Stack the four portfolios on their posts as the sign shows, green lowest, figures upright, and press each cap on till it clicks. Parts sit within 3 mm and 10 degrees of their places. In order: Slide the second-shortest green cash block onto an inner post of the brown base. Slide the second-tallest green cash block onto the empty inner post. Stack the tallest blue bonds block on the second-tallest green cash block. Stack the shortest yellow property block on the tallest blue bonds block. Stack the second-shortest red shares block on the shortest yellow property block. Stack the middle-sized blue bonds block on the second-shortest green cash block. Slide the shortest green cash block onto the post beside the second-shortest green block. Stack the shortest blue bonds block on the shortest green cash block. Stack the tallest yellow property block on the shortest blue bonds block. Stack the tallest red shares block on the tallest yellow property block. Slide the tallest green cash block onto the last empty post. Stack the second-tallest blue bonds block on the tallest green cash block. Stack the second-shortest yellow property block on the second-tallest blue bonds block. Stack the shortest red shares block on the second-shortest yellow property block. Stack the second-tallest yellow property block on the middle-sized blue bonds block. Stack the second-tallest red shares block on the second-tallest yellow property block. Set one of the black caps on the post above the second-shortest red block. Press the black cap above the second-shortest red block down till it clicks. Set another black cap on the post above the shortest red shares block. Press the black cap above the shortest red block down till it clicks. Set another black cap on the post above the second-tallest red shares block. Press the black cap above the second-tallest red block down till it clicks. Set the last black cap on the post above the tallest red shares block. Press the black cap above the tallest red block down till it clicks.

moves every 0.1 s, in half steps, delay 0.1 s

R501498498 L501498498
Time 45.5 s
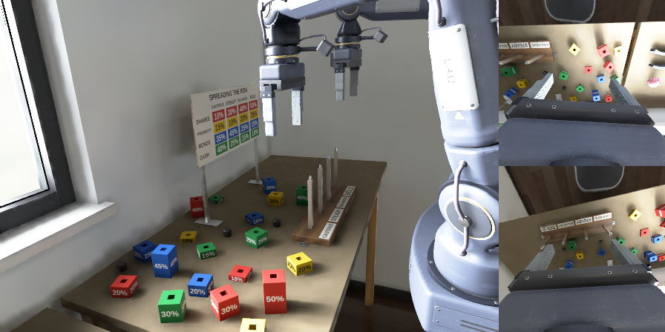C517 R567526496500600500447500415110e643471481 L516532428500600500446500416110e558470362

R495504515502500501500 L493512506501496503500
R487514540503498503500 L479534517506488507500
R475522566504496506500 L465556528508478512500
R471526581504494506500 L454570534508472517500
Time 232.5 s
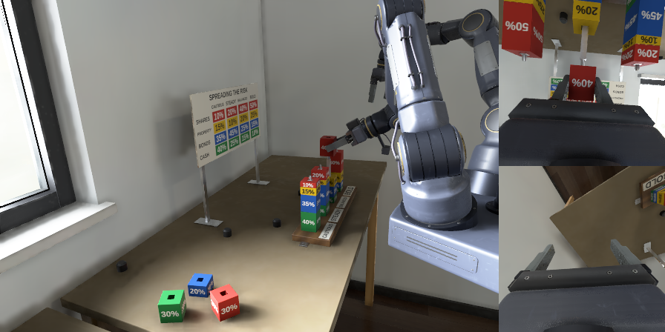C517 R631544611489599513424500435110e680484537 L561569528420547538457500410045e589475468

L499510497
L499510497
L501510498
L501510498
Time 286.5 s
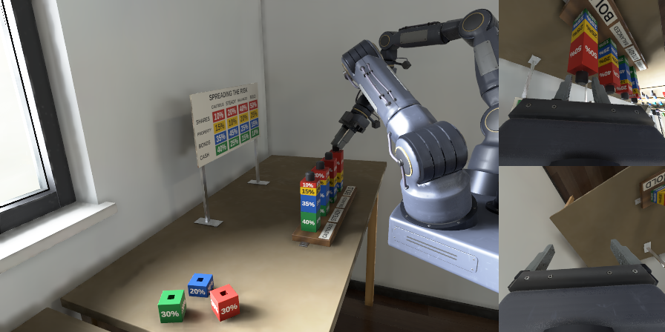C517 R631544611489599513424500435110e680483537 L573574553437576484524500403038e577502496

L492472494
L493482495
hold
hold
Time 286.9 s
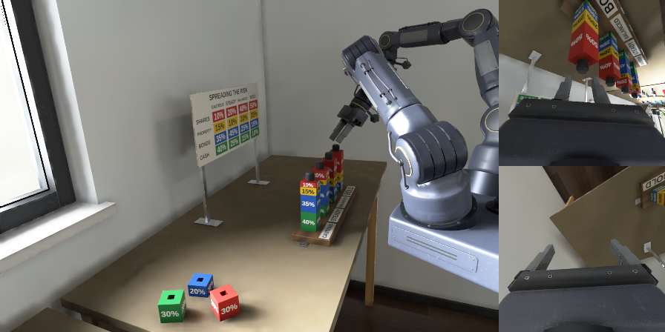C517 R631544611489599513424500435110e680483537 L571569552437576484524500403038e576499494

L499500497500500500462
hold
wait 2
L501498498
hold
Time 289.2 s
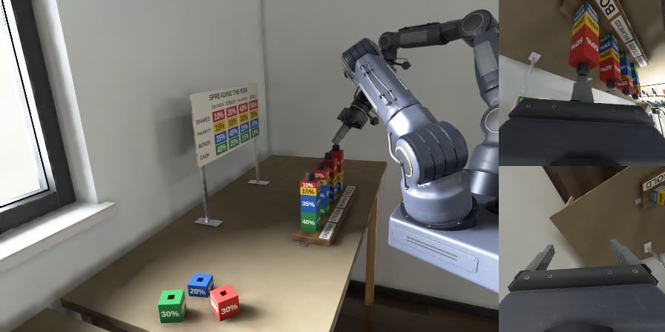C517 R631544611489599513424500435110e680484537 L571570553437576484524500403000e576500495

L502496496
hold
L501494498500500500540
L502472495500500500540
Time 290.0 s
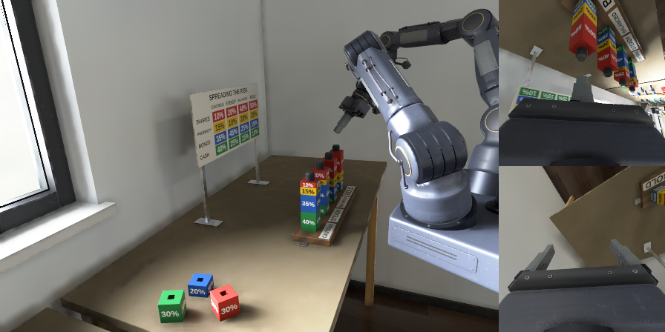C517 R631544611489599513424500435110e680483537 L575558551437576485524500403000e579494490

L536458479500500500540e536474479
L520478485500500500540e523484488
L505492493500500500540
L499498497500500500527
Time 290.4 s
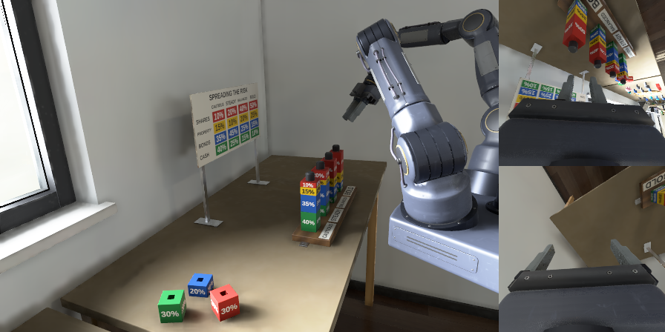C517 R631544611489599513424500435110e680483537 L581550548437576485524500403037e584490488

L499500497
hold
hold
hold
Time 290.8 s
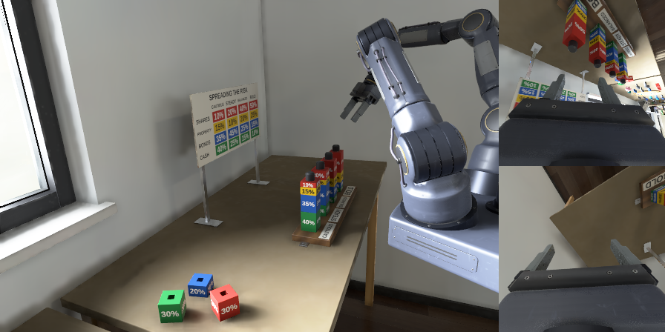C517 R631544611489599513424500435110e680483537 L581550548437576484524500403064e584490488

hold
hold
hold
hold
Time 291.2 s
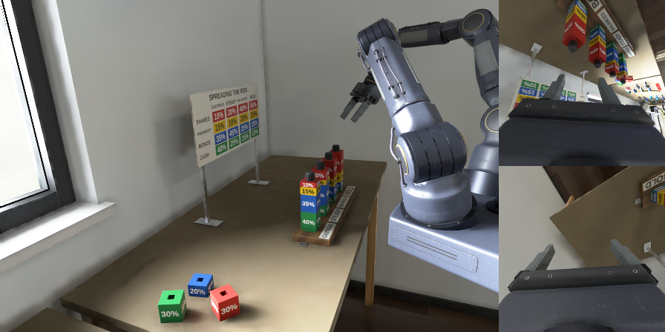C517 R631544611489599513424500435110e680483537 L581550548437576484524500403064e584490488

hold
hold
hold
hold
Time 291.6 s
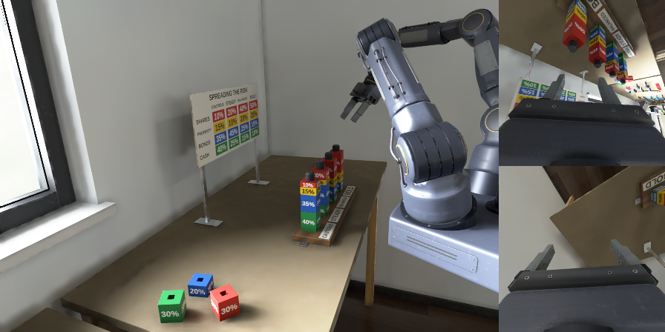C517 R631544611489599513424500435110e680483537 L581550548437576484524500403064e584490488

done
